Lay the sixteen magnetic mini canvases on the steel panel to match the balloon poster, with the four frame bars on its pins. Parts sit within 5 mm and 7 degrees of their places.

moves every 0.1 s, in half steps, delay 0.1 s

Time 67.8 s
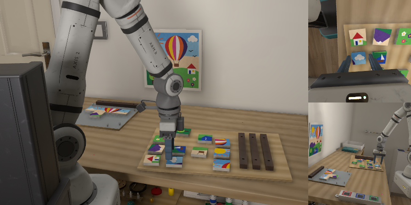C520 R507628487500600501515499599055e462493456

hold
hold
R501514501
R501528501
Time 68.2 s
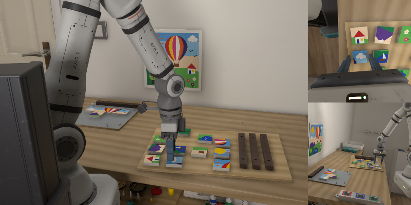C520 R508628486500600501515499599055e463493456

R500530500
R500520500
R500510500
hold
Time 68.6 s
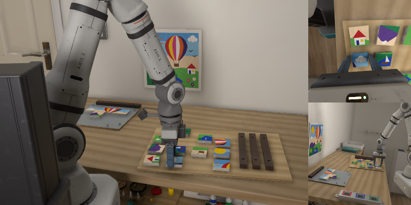C520 R508634486500600501515499599055e467496459

hold
hold
R500500500500498500488
hold
R500500500500500500500
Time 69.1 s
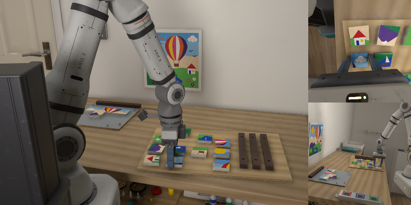C520 R508634486500600501514499599049e468496459

hold
R500490500
R500474500
R497468508500504500494
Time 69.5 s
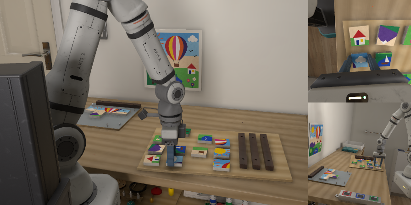C520 R508632486500600501515499599047e467495459

R492474521500510500500
R487482542500516500500
R479484563500524500500
R472486585500534500500
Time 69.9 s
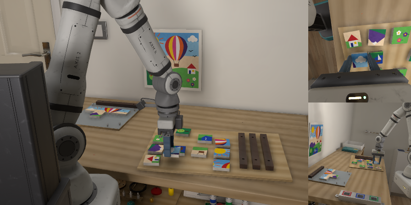C520 R505627495501600501527499596047e461494459

R466488602500542500500
R463490610501546501500
R463494613501546501500
R463496613501546501500
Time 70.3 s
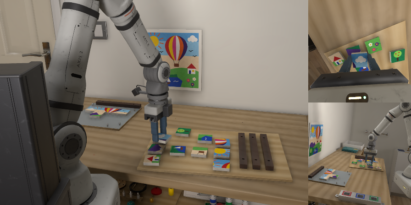C520 R497624518500600500556500583047e459496469

R461496614501548501500
R461498614500548500500
R461500614500548500500
R461500614503546500500
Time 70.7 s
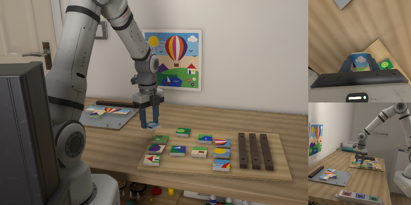C520 R489624539500600500579500561047e458500479

R463500613503546500500
R463502613501548501500
R462504616501548501500
R461504614500546500500
